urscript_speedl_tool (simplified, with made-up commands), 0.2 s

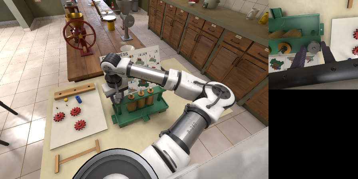R -86 487 359, -1 100 0, -86 -1 -51, 39. Base. Head -22 49. Camera 678, 0 75 66, 100 0 0

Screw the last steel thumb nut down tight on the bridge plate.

speedl(in_tool([0.000, 0.000, 0.000, 0.00, 0.00, 0.00]), a=5)
rq_move(199)
set_base([0.000, 0.000, 0.00])
set_head([0.00, 0.00])
